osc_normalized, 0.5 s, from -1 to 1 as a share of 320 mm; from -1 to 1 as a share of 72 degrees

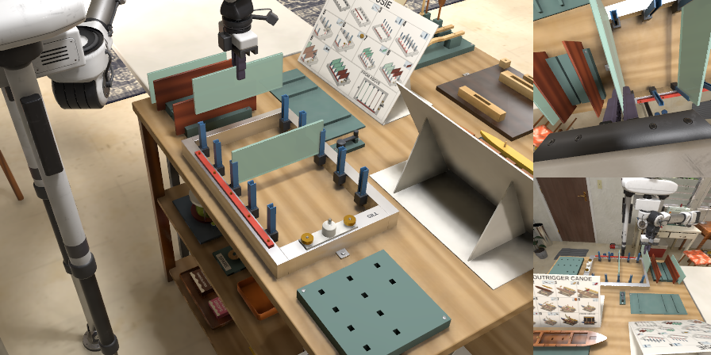R 609 -39 222, 0 0 -100, -1 -100 0, 6. Base. Camera 12 -1184 992, 38 65 -65, 86 -51 0

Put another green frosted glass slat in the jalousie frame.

[0.013, -0.269, -0.025, 0.000, 0.000, 0.000, 1.00, 0.000, 0.000, 0.000]
